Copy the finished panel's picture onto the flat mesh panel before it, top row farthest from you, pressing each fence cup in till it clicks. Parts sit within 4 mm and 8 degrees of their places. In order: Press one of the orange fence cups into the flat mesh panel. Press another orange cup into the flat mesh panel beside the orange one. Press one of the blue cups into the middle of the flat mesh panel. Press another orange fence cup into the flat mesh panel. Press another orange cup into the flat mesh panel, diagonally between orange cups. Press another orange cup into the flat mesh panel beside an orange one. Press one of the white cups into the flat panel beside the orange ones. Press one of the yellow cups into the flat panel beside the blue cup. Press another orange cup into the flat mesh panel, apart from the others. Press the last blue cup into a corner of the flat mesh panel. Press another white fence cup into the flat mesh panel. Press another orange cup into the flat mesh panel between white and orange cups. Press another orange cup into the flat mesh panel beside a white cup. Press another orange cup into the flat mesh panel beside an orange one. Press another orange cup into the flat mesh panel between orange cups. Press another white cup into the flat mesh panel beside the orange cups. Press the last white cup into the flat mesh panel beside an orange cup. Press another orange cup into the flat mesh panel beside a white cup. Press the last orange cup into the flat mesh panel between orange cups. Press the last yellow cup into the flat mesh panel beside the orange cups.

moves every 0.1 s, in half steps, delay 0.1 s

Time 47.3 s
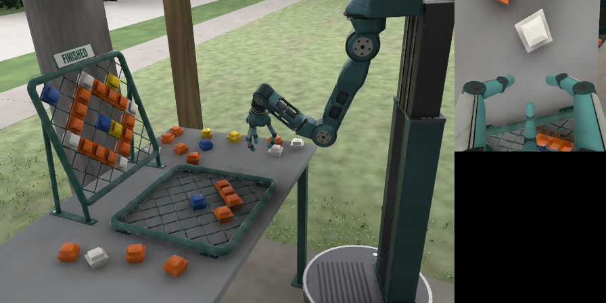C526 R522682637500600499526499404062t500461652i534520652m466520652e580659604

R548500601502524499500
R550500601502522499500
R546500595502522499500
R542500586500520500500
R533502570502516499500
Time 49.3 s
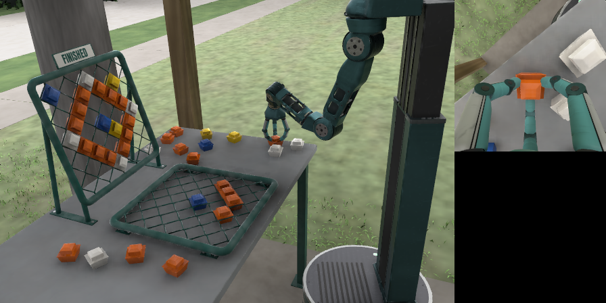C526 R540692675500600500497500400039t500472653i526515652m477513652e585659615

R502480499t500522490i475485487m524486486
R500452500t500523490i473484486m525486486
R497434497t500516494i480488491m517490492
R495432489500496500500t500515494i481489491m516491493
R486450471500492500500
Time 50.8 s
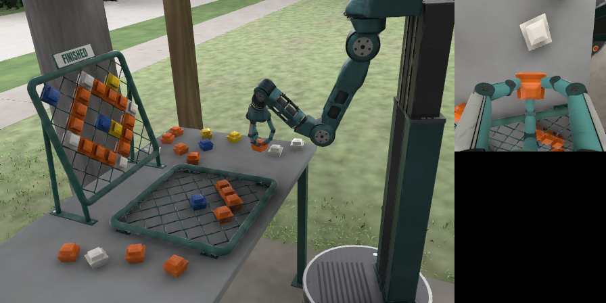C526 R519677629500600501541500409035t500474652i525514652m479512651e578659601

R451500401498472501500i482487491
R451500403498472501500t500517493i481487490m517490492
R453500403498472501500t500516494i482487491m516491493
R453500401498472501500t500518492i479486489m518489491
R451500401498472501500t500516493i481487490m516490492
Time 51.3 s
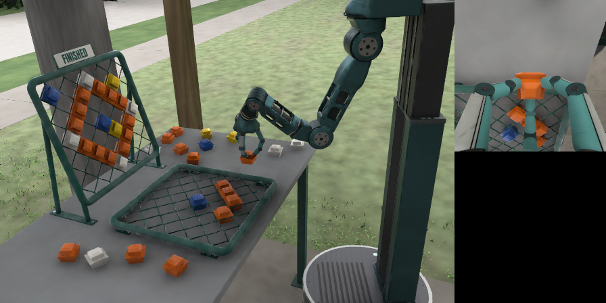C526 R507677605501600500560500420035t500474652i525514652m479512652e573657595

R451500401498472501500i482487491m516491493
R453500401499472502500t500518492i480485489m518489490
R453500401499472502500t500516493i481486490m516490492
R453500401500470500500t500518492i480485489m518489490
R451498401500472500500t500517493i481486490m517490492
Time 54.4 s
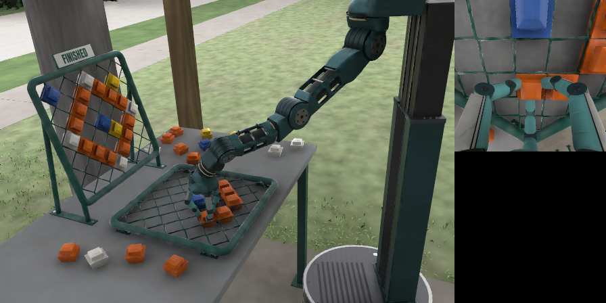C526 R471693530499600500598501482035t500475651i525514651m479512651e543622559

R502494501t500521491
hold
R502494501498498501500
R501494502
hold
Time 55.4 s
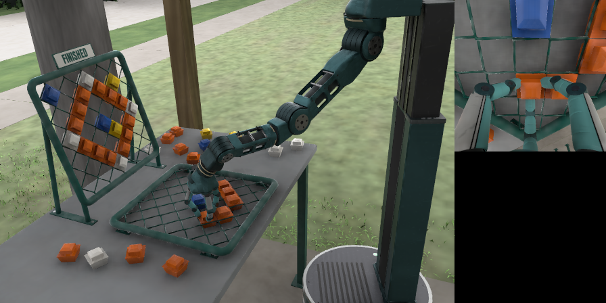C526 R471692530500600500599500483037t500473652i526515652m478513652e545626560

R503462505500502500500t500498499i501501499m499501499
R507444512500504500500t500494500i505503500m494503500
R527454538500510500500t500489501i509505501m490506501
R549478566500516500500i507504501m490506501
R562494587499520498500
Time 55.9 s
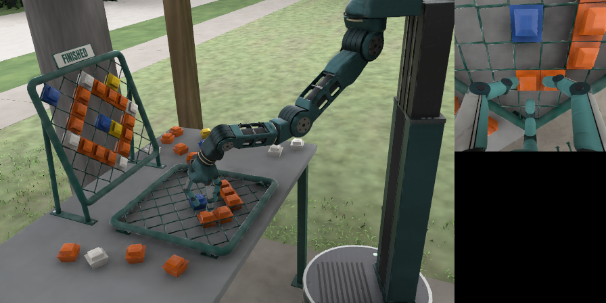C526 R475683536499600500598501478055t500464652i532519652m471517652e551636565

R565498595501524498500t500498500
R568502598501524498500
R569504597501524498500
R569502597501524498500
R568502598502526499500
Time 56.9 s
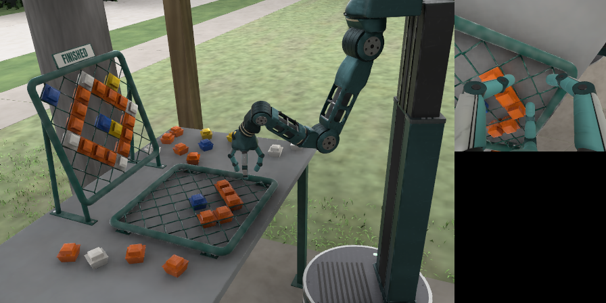C526 R507682582499600499581500441062t500461652i534520652m466520652e577658587

R567500596502524499500
R567500596501524498500
R566500598501524498500
R565502596502524499500
R567502596502524499500
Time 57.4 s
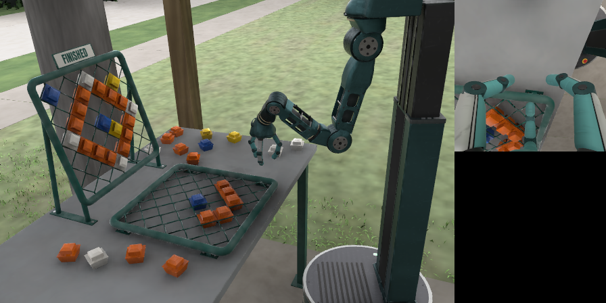C526 R527682610500600499565500424062t500461652i534520652m466520652e593663596

R567500596502524499500
R567500596502524499500
R567500596502524499500
R567500596501524498500
R565500596501524498500
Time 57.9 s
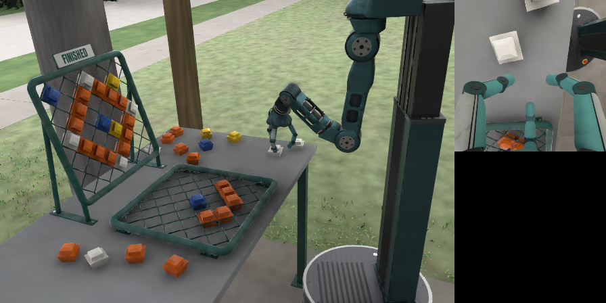C526 R542682633499600500549500413062t500461652i534520652m466520652e601664598

R565500596502524499500
R562500591502524499500
R557500582502520499500
R544504565502516499500
R531508548502512499500
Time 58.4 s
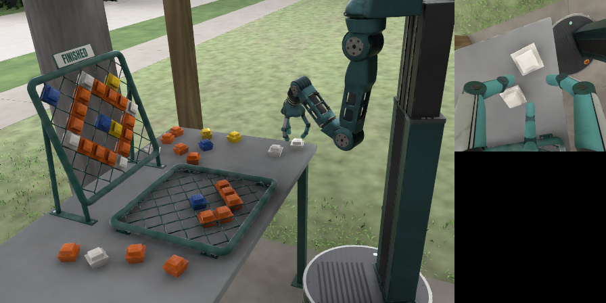C526 R560682658500600500528500404062t500461652i534520652m466520652e601663602

R517512524
R506514509
hold
R498504499
hold
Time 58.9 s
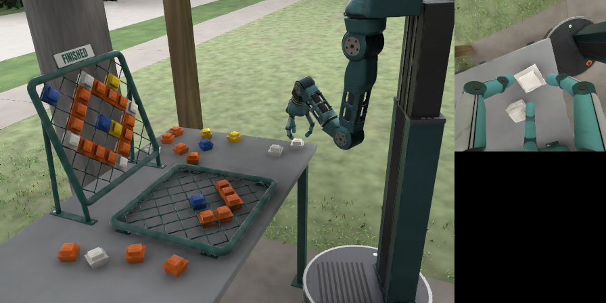C526 R563685663500600500525500403062t500461652i534520652m466520652e602664602

hold
R498522501t500503500i498499500m502499500
R496542499t500508500i493496500m507496500
R498542499t500512500i490494500m510494500
R498526501500500500500t500512500i490494500m510494500
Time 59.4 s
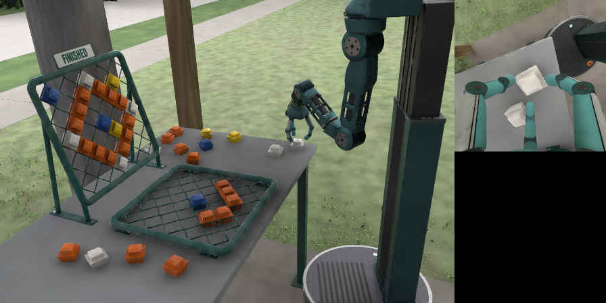C526 R563689663500600500525500403057t500464652i532519652m468518652e603664600

R500512500t500505500i490495500m509495500
R500504500t500499500i496498500m499500500
Rt500505498i496498498m505497498
R500502500t500515494i487492493m515491493
R498478501t500522491i477487488m525485487
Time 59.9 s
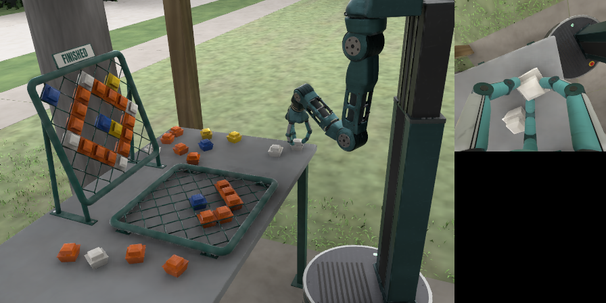C526 R563693663500600500525500403039t500473652i523513652m475515652e604664599

R500452500t500522490i475486486m527484485
R498432499t500516494i483490492m520488491
R495434491t500515494i485491493m519489491
R484450471500496500500t500516493i483490492m520488490
R474472449498492501500t500515494i485491493m519488491
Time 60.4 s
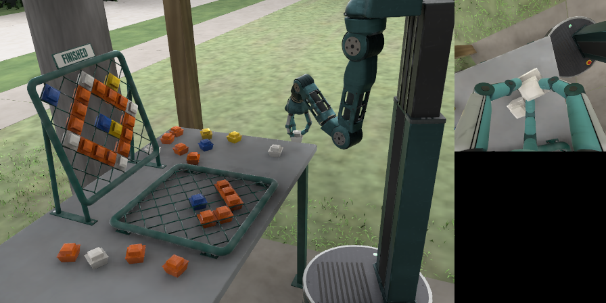C526 R562681662500600501525501403036t500474652i522513651m476514652e600663604

R461488423498486499500m519488491
R453498409499484498500m519488491
R447500400500482500500
R447500400498480501500t500518492i482490491m521486489
R447500400498480501500t500520491i479488489m524485487
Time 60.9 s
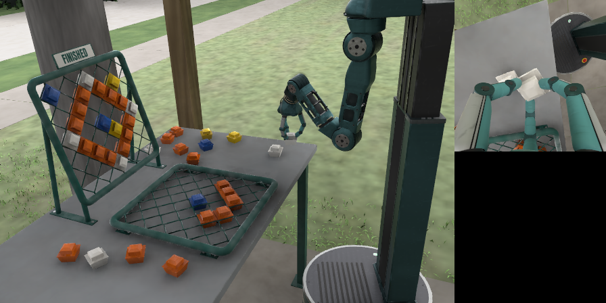C526 R551677640500600501538501407036t500474652i522513651m476514652e600664599

R447502402498480501500t500522490i477487487m526483485
R447502400498480501500m526483485
R447500400498480501500m526483485
R447500400498480501500m526483485
R447500400498482501500m526483485
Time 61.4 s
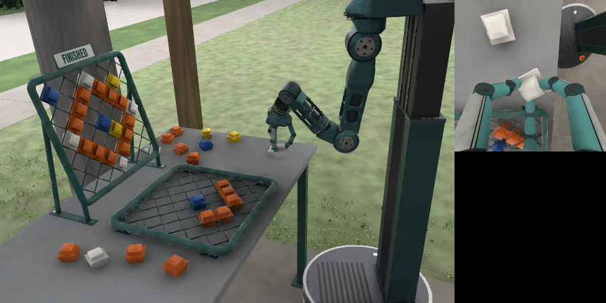C526 R537677614500600501554500416036t500474652i522512651m476514652e595663596

R447500402498484501500m526483485
R447498402498484501500m526483486
R447500402498484501500m525483486
R447500400498486501500m525483486
R447500400498488501500m525483485
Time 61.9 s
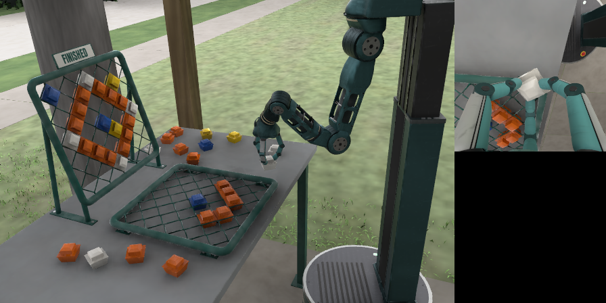C526 R523677588500600500566500425036t500474652i522512651m476514652e583660588

R447498400498488501500m525483485
R447500400498488501500m525482485
R449500402499490502500m525482486
R449500402501492502500i477487488m525482486
R449498402500492500500m525482485
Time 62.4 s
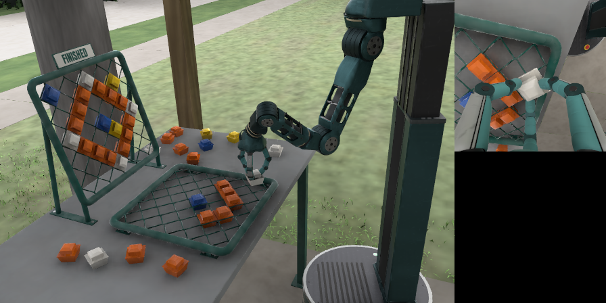C526 R511677565500600500572500431036t500474652i522512651m476514652e573655578

R451498408498494501500m525482485
R453500415498494501500m525482485
R464504435m525482486
R475508453m525482485
R488516476499498502500m525482485
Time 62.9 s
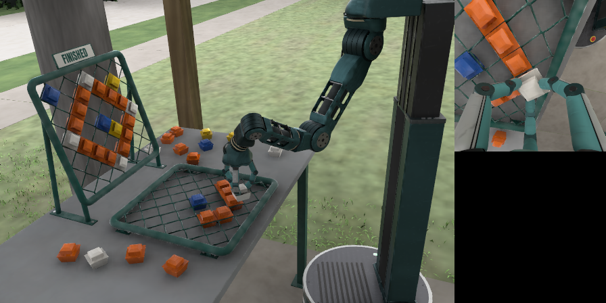C526 R499678542501600501576500435036t500474652i521512651m476514652e562645565

R495518491t499516494i484491493m518485491
R500514500t499515494i485492493m517486491
Rm517485491
R501500502m517485491
Rm517485491
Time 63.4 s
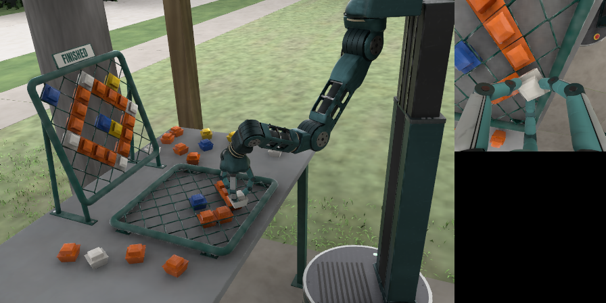C526 R497681539500600500577500436036t500474652i522513651m476514652e562644564

R501502502m517485491
R502522501500502500500m517485491
R503540503m517485491
R503550503m517485491
R500548500t499516493i485492493m517485490
R500548500t499516493m517485490
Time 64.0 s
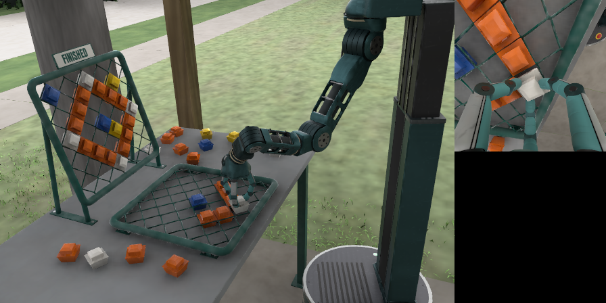C526 R498688540500600500576500435036t500474652i522513651m476514652e564646565

R498544501m517485491
R500534500m517485491
R500536500t500517493i481489490m521488490
R501516502t500519492i478488489m524486489
R501496502t500521491i476486488m526485487
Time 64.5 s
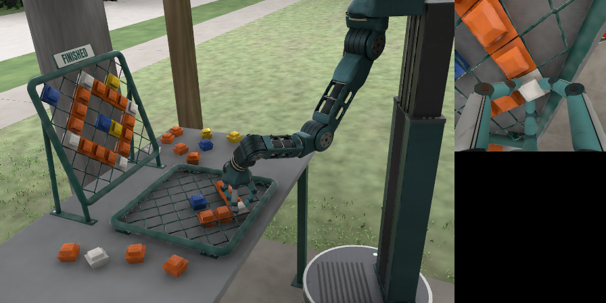C526 R497693540498600500576501435036t500474651i522513650m476514651e564646565

R501492502501500496500
Ri476486487
Ri476486486
hold
Rt500516493i482490490m521488490
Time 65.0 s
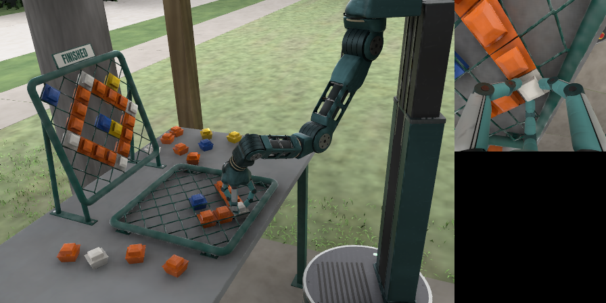C526 R497693540500600500576500435035t500474652i521512651m476514652e564646565

R500496500t500506498i494496497m507496497
Rt500499500i501500500m499500500
R501492502t500499500
R501484502t500499500i501501500m499501500
R499462504t500498500i502501500m499501500
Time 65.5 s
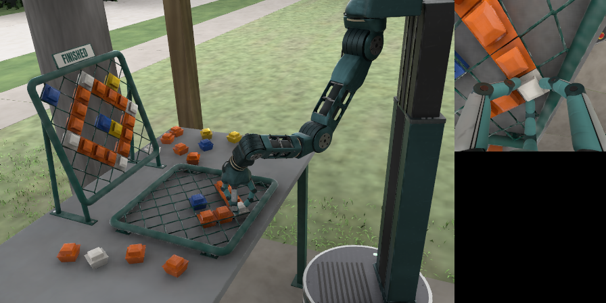C526 R498692540500600500576500435040t500472652i523513652m473515652e564646565

R500446515500502500500t500494500i506503500m496502500
R500454546500506500500t500489500i510506500m492505500
R500476579500508500500m494504500
R498494600499510498500i506504500
R498498608499512498500t500498500
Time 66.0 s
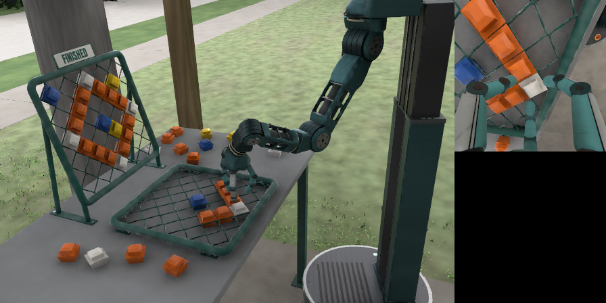C526 R497682551499600500573500432059t500462652i532519652m467519652e564648572

R496500611502514499500i502501500
R499502612502514499500i501501500
R498502610500512500500i500500501
R498500610500512500500
R498500610502512499500
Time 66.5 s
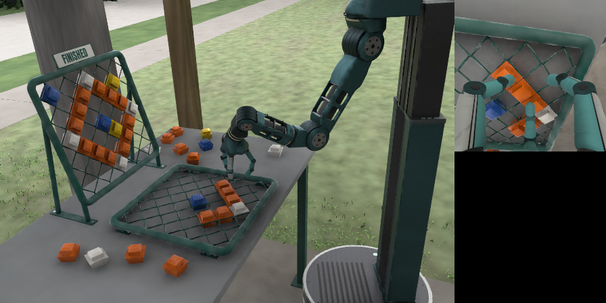C526 R497682577500600499566499425062t500461652i534520652m466520652e565652582

R496500611502512499500
R497500613502514499500
R498500610500514500500
R498500610501512502500
R498500610502512501500
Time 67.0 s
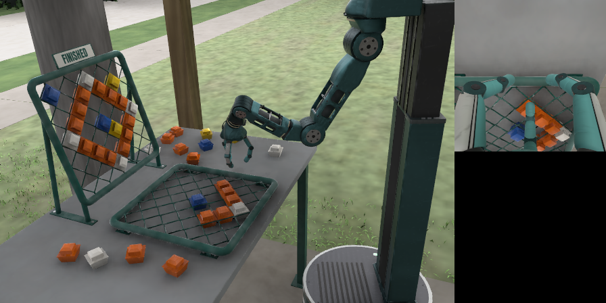C526 R496682606501600499556499417062t500461652i534520653m466520652e565653594

R496500611502512499500
R496500611500512500500
R496500611500514500500
R499500612502514501500
R499498612502512501500
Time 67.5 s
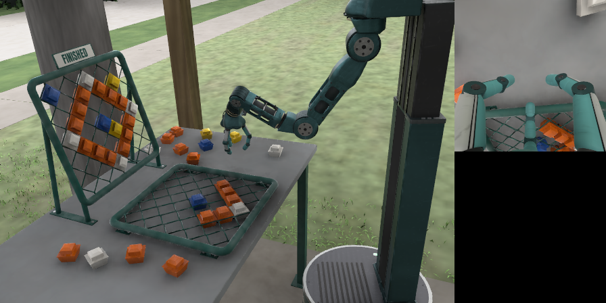C526 R495683635500600499547499412062t500461652i534520653m466520652e562651606

R498500610500512500500
R496498611500512500500
R496500611502512499500
R498500610502514501500
R498500608502514501500
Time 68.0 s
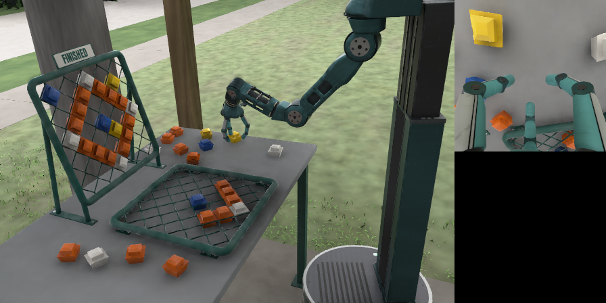C526 R495682664501600499537499407062t500461652i534520653m466520652e557644620

R499498604501512502500
R498498594500510500500
R499502575502508499500
R497506552502506501500
R499512527
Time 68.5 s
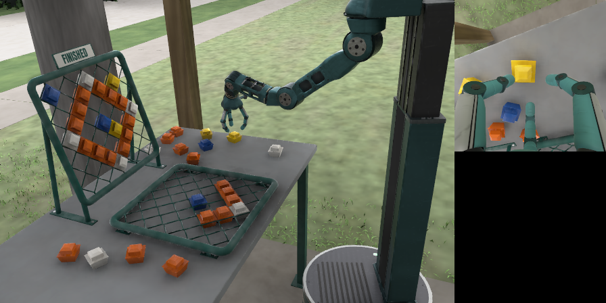C526 R494683690501600499526499404062t500461652i534520653m466520652e552630636

R500514508
R500510500
hold
hold
hold
R502524499t500502500i497498500m502499500
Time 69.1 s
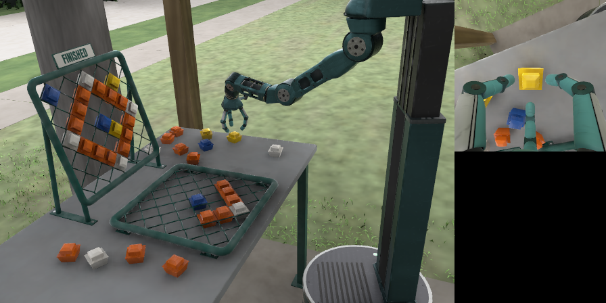C526 R494685693500600500526500403062t500461652i534520653m466520652e552629636

R502544499t500508500i492496500m507496500
R504544499t500511500i489494500m510494500
R501526502t500511500i489494500m510494500
R500514500t500510500i495497499m509495500
Rt500499500i500500499m504498500
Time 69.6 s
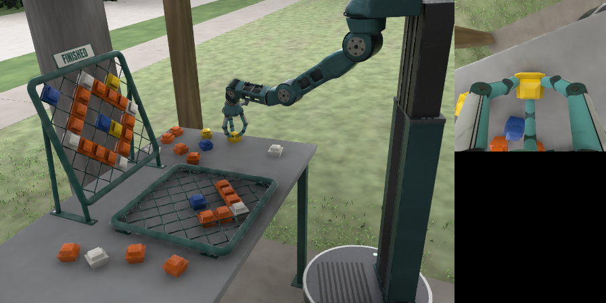C526 R494692693500600500526500403040t500471653i524514653m476514652e552629637

Rt500504498i493496497m504497498
R502502499t500513494i482490492m514492493
R502480499t500521491i474485486m523487487
R500452500t500522490i473484485m524486486
R499432496m523487487
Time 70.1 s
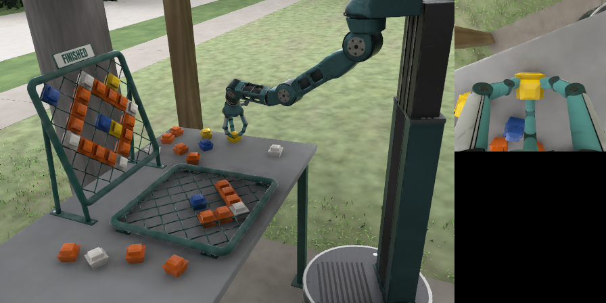C526 R494690693500600500526500403036t500473652i523513652m479512651e552630636

R499432488500498500500
R495450464499492498500
R490474440499484498500
R487490412499478498500
R484496394500474500500
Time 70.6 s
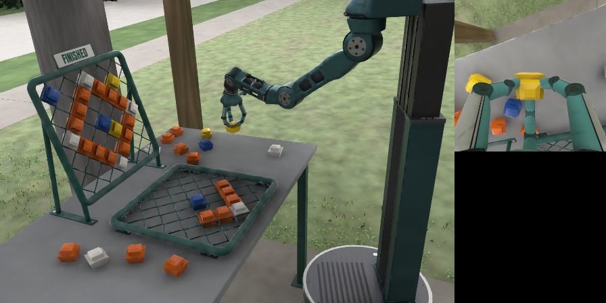C526 R493678686500600500531500405035t500473652i523513652m479512651e552633633

R484500384500472500500
R484502384498472501500i474483486
R482500385498472501500i474483486
R482500387498470499500i474483486
R482500387499470498500i474483485
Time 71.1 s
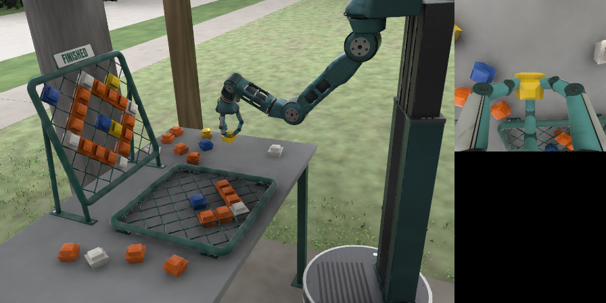C526 R489677657500600500553501415035t500473652i523513652m479512651e556643618

R484500384500472500500t500519492i477485487m519489490
R484500384498472501500t500515494i482487491m515491493
R484500386498472501500i482487491
R482500387500472500500i482487491
R482502385500472500500t500518493i479485489m518490491
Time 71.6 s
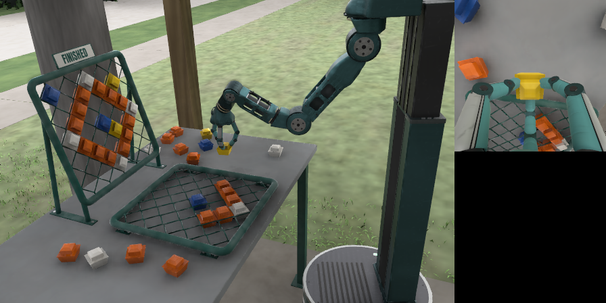C526 R485677628500600500573500432036t500473652i523513652m479512651e557647605

R482500385498472499500t500515494i482486490m515491493
R482498385498472499500i482486490
R482498387498472501500i482486490
R484500386500470500500i482486490
R484500386500470500500i482486490
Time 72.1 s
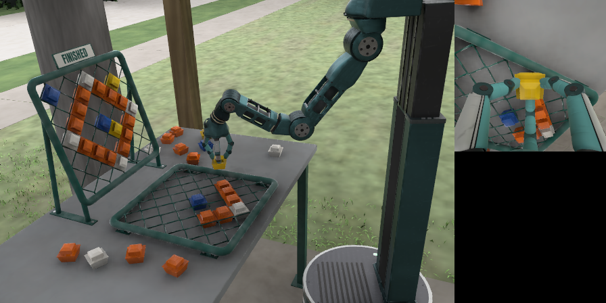C526 R480677598500600500588500453036t500472652i523513652m479512651e556647592

R482500387498472501500i482486490
R484500393498474501500i482486490
R484500403498476501500i482486490
R488504423500480500500i482485490
R491510444500486500500i482485490
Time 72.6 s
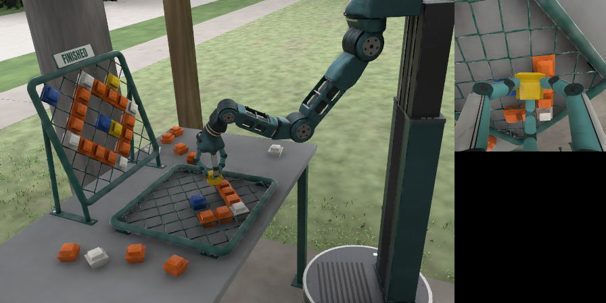C526 R476677569500600500597500476036t500472652i523513652m479512651e553643581

R496516470498492501500i483485490
R499518490i483485490
Ri483485490
Ri483485490
R501500502i483485490m514491493
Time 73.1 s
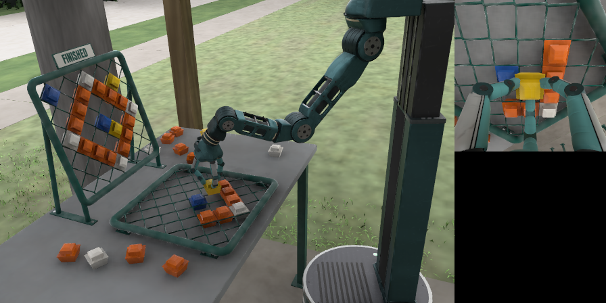C526 R475681561500600500599500483036t500472652i523513652m479512651e552642578

Ri483485490
R500504500t501516494i483485490
R502522499i483484490
R502542499i483484490
R502550499i483484490m514491494
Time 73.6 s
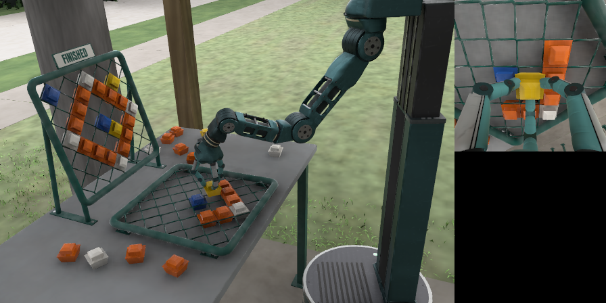C526 R475684562500600500598499483036t500472652i523513652m479512651e553642578

R500550500i483484490
R500548500i483484490
R500546500i483484490
R501538502t500515495i481489491m516490492
R501540502t500517493i478487489m519489490
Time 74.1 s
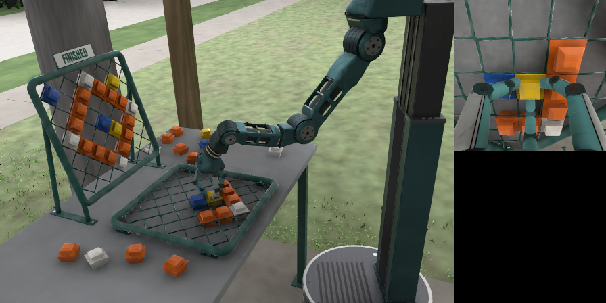C526 R475693561499600500598501483036t500473652i523513651m478512651e555644578

R501520502t500519492i476486488m522488488
R502500499t500521491i473485486m524486487
R502494499
hold
hold
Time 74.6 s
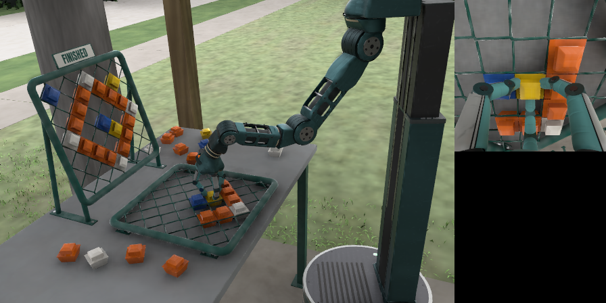C526 R475693561501600500598500483035t500473652i523513652m479512651e555644578

Rt500519492i476486487m521488488
Rt500516494i480489490m517490491
R501498502t500505499i493496498m506497498
Rt500499500i501500500m499500500
R501494502t500499500
R501486502t500499499i501501499m499501499
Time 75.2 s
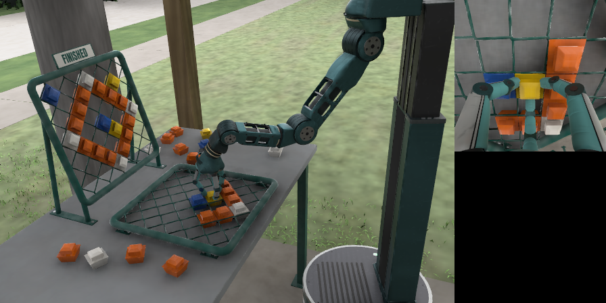C526 R475692561500600500598500483039t500471652i524514652m477513652e555644579

R503464503500502500500t500499499i502501499m499501499
R507444512500504500500t500495500i505503500m494504500
R522454542500512500500t500490501i509505501m489506501
R536476571500520500500t500492501i508505501
R547494591500526500500
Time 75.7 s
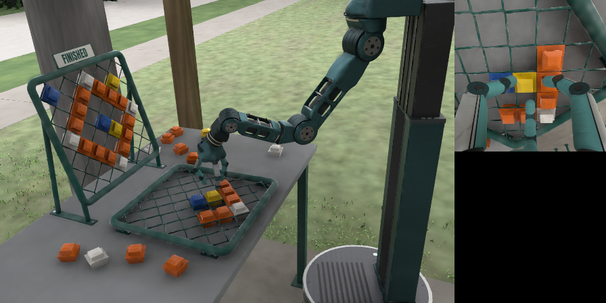C526 R479683569500600500597500475058t500462653i532518652m468518652e557646582

R550498601502530499500
R552500602501530498500
R552500600499530498500
R552502600499530498500
R550502603502530499500
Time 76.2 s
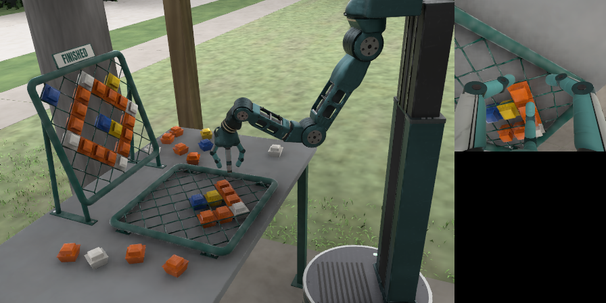C526 R491682593500600499588500452062t500461653i534520652m466519652e565653590

R550500603502530499500
R552500602502530499500
R552500600501528498500
R552500600501528498500
R550500603500530500500
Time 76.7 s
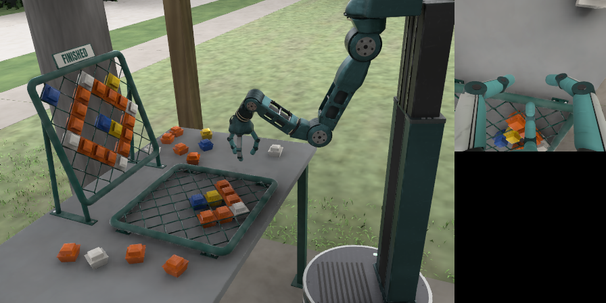C526 R505683619500600500572500431062t500461653i534520652m466519652e574657599

R552500602500530500500
R552500600502530499500
R552500600502530499500
R550500601502530499500
R550500601502528499500
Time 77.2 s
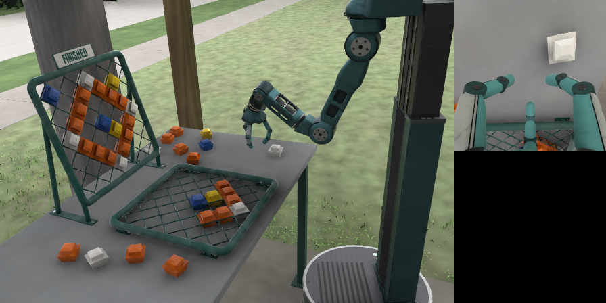C526 R518683646499600499551500414062t500461653i534520652m466519652e579658607

R549500597501526498500
R544500588499526498500
R535506567500520500500
R526514549502514499500
R513522526502508499500
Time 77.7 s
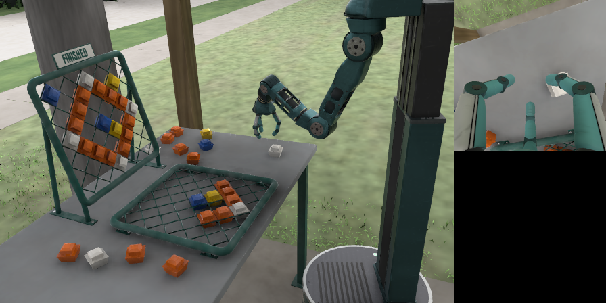C526 R529683668500600499531499405062t500461653i534520652m466519652e580657615

R504524507
R500516500
R499506498
hold
hold
hold
